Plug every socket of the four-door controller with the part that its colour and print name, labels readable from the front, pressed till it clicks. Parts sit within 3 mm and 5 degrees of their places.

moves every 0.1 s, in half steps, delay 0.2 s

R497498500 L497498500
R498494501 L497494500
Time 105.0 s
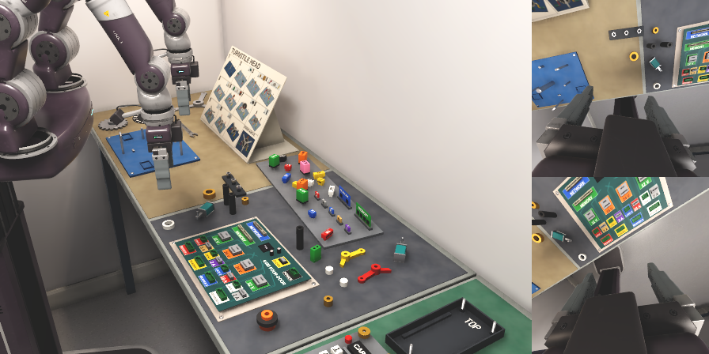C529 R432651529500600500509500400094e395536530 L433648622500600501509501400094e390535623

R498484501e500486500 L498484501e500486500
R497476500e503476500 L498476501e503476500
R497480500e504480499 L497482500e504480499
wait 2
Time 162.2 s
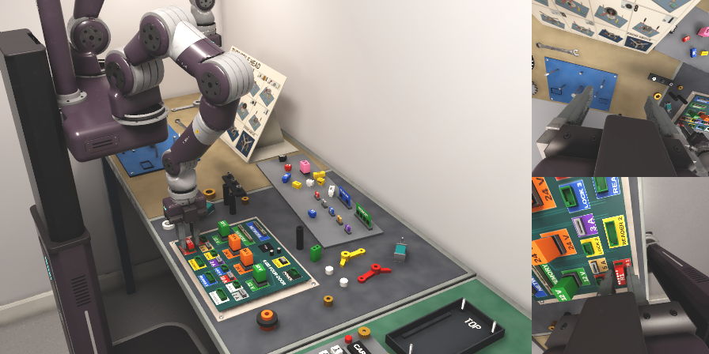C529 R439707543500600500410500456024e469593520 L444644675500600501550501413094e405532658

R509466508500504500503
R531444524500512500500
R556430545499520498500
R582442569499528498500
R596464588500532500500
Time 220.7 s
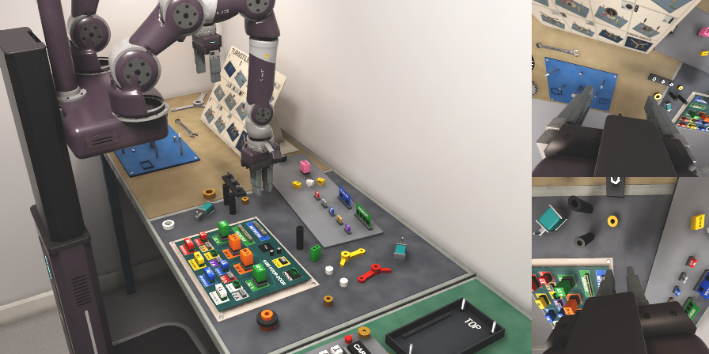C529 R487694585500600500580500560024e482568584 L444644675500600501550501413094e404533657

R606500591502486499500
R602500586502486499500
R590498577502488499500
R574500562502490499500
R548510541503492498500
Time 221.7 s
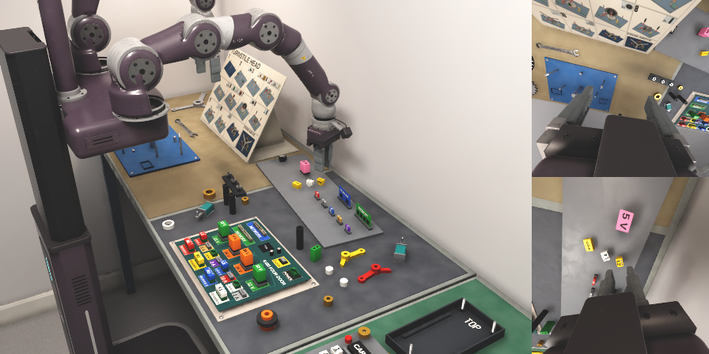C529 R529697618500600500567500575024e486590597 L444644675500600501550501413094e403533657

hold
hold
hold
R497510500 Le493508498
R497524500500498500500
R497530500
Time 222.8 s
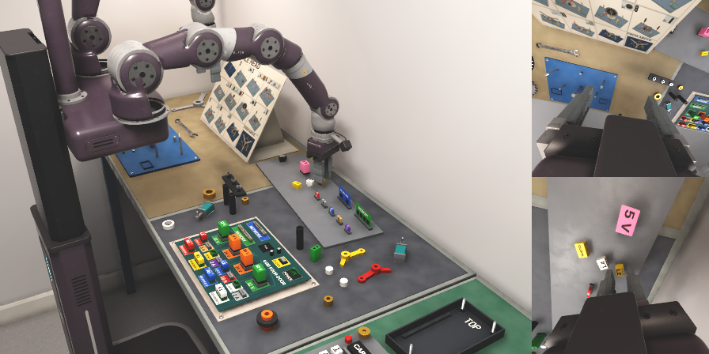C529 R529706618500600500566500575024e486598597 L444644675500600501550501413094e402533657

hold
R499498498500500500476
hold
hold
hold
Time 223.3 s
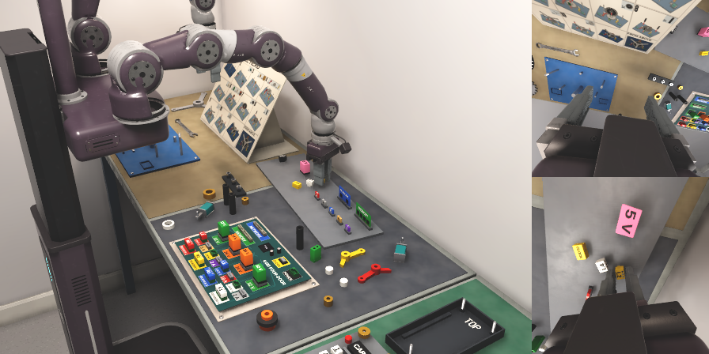C529 R529707618500600500566500575013e486600597 L444644675500600501550501413094e403533657

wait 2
R497484500
R495466496
R484442482500502500500
R467428462500506500500
R443436438498510501500
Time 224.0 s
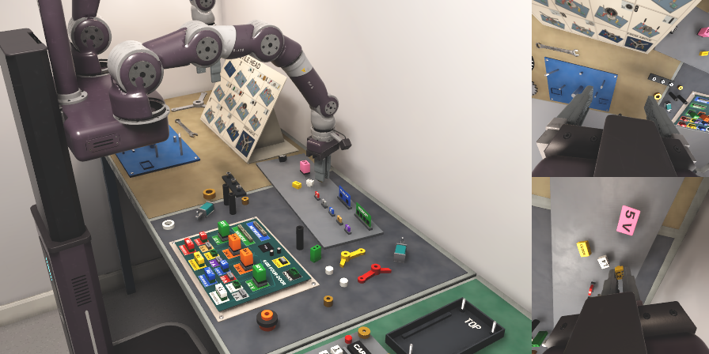C529 R527701616501600500566499575013e486591596 L444644675500600500550501413094e403534657

R425454416498512501500
R415474404498512501500
R411490397498512501500
R409498398498514501500
R408498397498514501500
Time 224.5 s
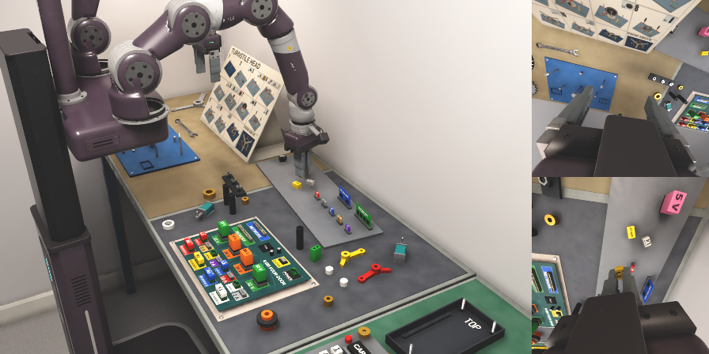C529 R511691598501600501573499568013e483572589 L444644675500600500550501413094e403534657

R408498397498514501500
R408498397498514501500e506488431 Le500502500
R408498397500512503500
R408500397498512501500
R408500397498514501500
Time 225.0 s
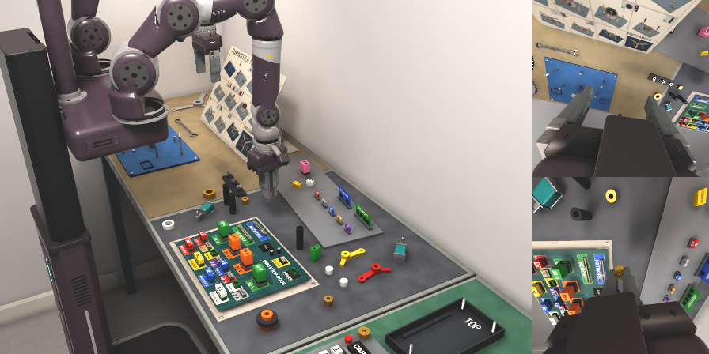C529 R486690570501600501581499558013e482565572 L444644675500600500550501413094e403534657

R407500395498514501500
R410508403497512500500
R417518412496512501500
R433538430497510502500
R452556453497508502500
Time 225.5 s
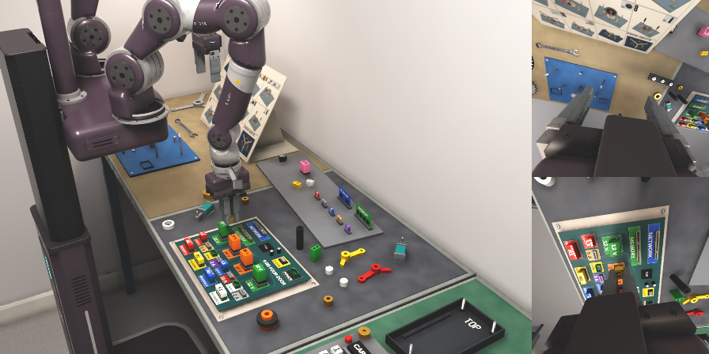C529 R463692543501600501587499548013e479567541 L444644675500600500550501413094e403534657

R474550475
R490534493
R497516500
hold
hold
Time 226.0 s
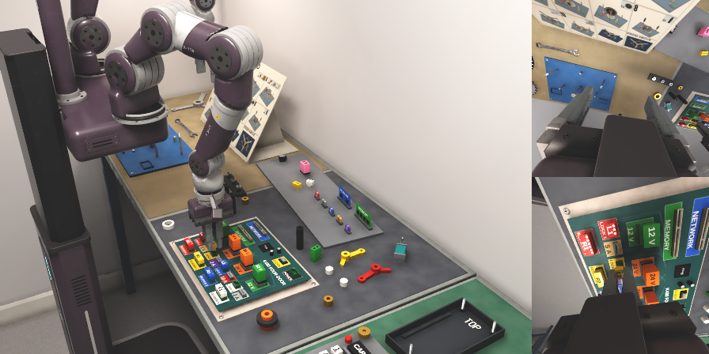C529 R455703534500600500590500544013e474581522 L444644675500600501550501413094e403534657

R497500500
hold
hold
hold
hold
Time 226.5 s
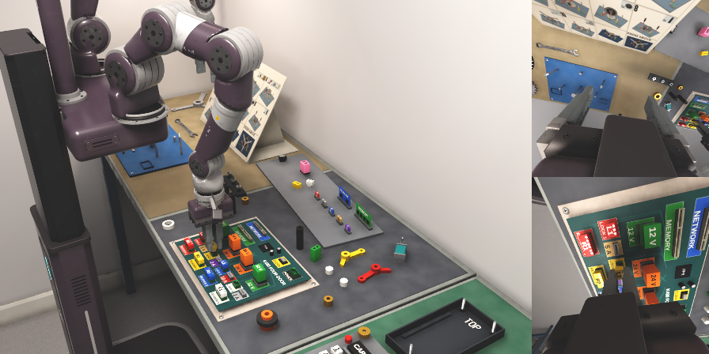C529 R455704534500600500590500544013e474581522 L444644675500600501550501413094e403534657

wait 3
R497502502
R497506502
R497506502
R498506501
R498506501
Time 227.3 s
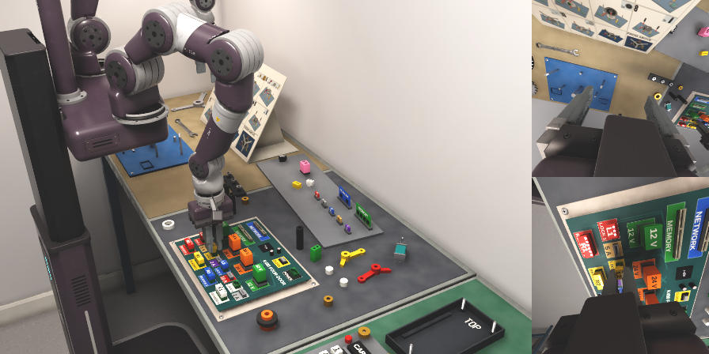C529 R454705535500600500590500544013e474582522 L444644675500600501550501413094e403534657

R498506501
R498504501
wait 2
R497504502
R496510501
R496514501
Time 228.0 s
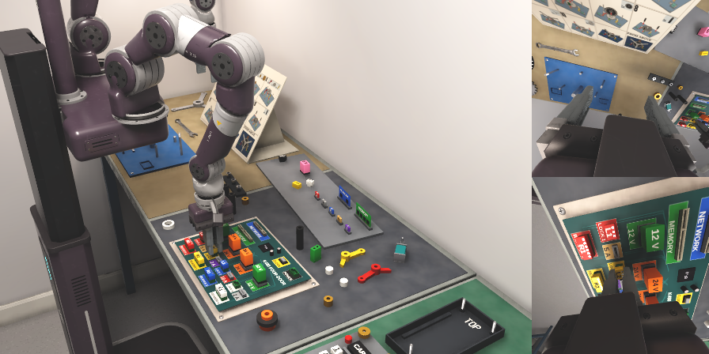C529 R455706535500600500590500544013e475584522 L444644675500600501550501413094e403534657

R497518502500502500500
R497520502
R497518502
R497512502
R497504502
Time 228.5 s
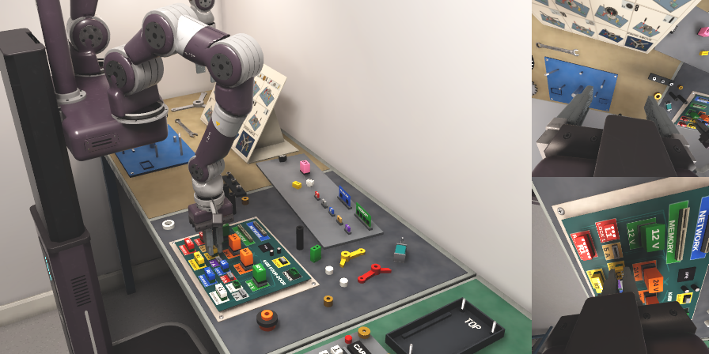C529 R455707535501600500590500544013e474585522 L444644675500600501550501413094e403534657

R497500502
R497496502500500500500
hold
R497494502
hold
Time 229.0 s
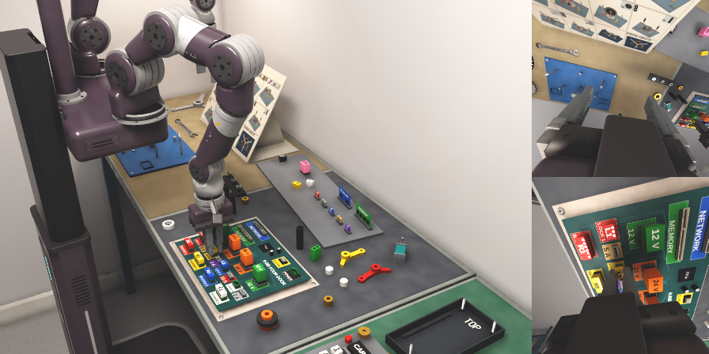C529 R455707535500600500590500544013e474585522 L444644675500600501550501413094e403534657

hold
R497496502500500500511
R497498502
hold
R499498498
R499486498
R501470502500500500503
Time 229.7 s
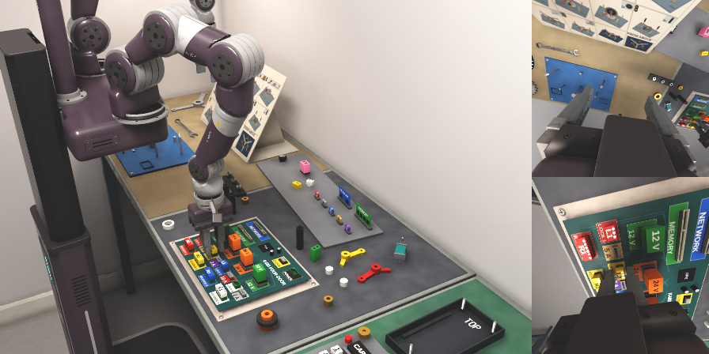C529 R454706535500600500590500544024e474585522 L444644675500600501550501413094e403534657

R508452514500498500500
R520440530500494500500
R539452556500490500500
R559472576500486500500
R571488592502482499500
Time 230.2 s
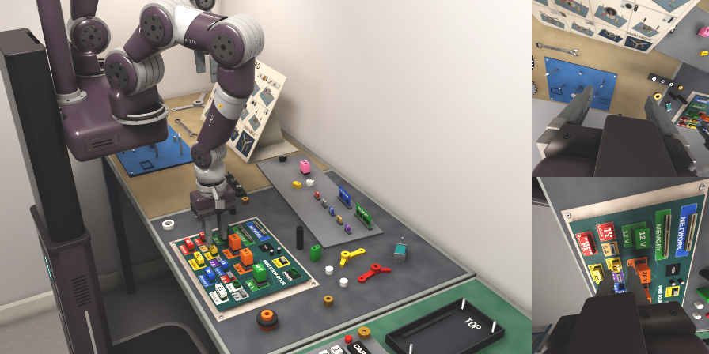C529 R457697537500600500589500546027e475574528 L444644675500600501550501413094e403534657

R578496601502482499500
R579500606503482500500
R579500606503482500500
R579498606502480499500
R581498604502482499500
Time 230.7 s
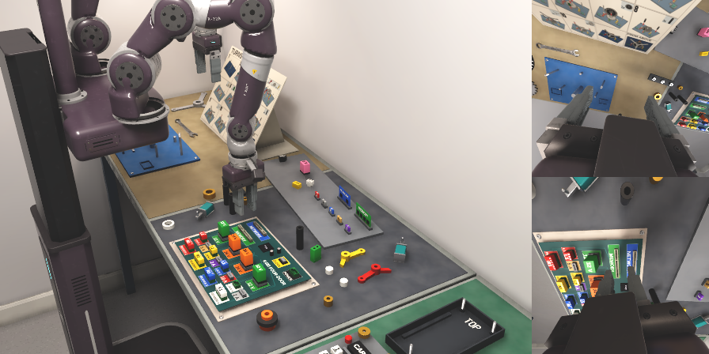C529 R476694562500600499581501559027e483568563 L444644675500600501550501413094e403534657

R581500604502482499500
R583500605502482499500
R582498606502480499500
R577500607503480500500
R574500599502482499500
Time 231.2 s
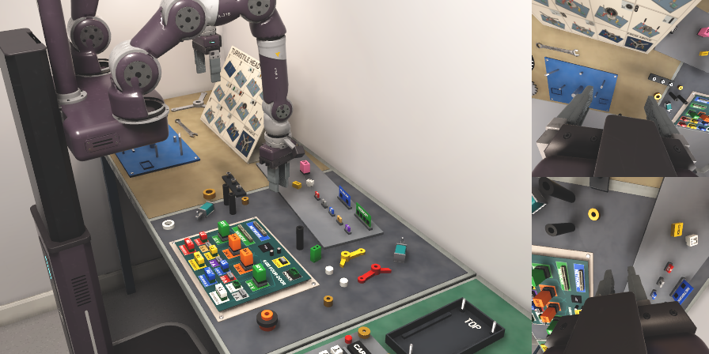C529 R500693592500600499568501573027e482571588 L444644675500600501550501413094e402534657

R570500593502484499500
R551508572502486499500
R535520546503490498500
R518522524
R506518508502498499500
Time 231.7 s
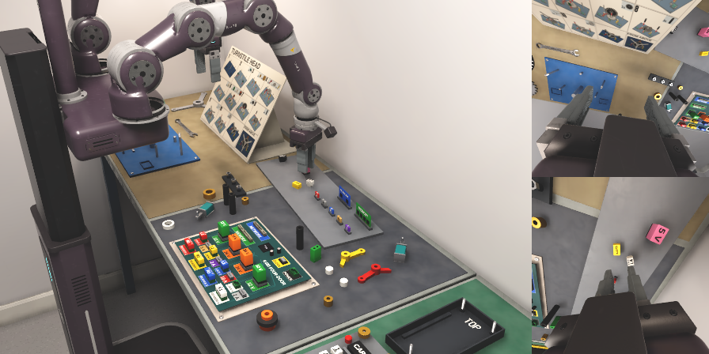C529 R518695616500600499557501582027e483582598 L444644675500600501550501413094e402534657

R500512500
hold
hold
hold
hold
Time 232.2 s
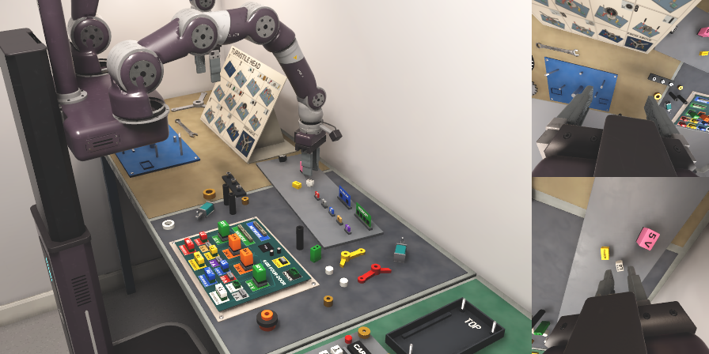C529 R520698617500600500555500583027e483585599 L444644675500600501550501413094e402534657

hold
hold
R498498497
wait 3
R497510500500504500500
R497524500500508500500
R497530500
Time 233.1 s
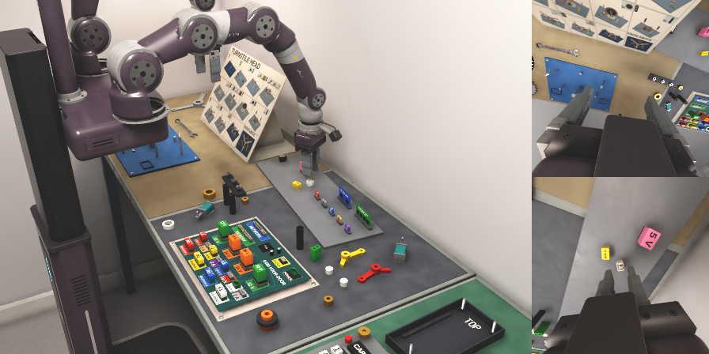C529 R520698617500600500555500583027e483585598 L444644675500600501550501413094e402534657

R499530498
R497526500
R497518500
hold
hold
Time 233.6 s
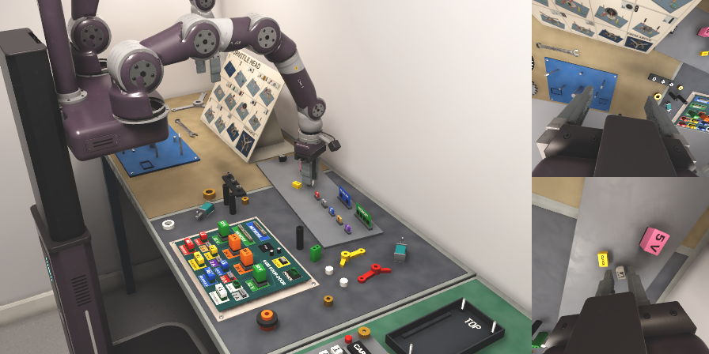C529 R520706617500600500558500581027e484592599 L444644675500600501550501413094e402534657

R499498498
R499500498500500500473
hold
hold
hold
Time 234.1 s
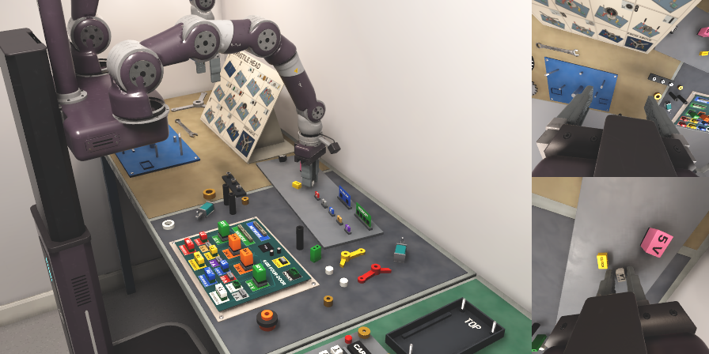C529 R519707617500600500558500581013e484594599 L444644675500600501550501413094e402534657

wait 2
R494482492500510500500
R488464477500526500500
R476440448500554500500
R464426419500582500500
R451436394498600501500
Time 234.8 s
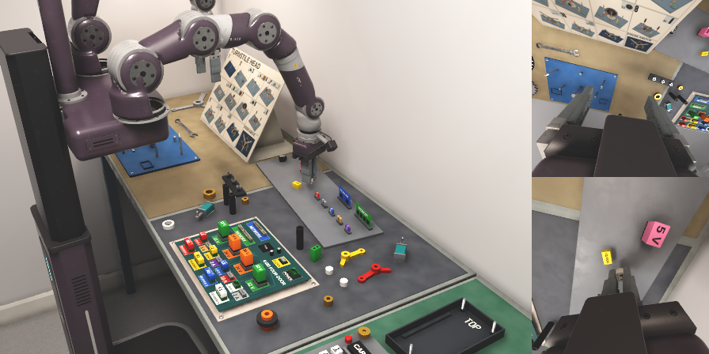C529 R517700612501600500574499567013e484584596 L444644675500600500550501413094e402534657

R443456378500608503500
R441478372500612503500
R441492372500614503500
R443500373497614502500
R440500373497614502500
